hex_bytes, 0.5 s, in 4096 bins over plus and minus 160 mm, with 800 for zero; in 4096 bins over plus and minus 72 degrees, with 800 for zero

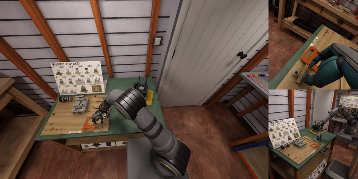R -253 677 268, 3 94 -34, -100 0 -7, 13, tips 13 21 105, 13 57 105, 6 37 62. Base. Camera 744, 0 76 65, 100 0 0

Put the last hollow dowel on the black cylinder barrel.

85F7FB9B1800800800D5A800800800800800800800800800800800800
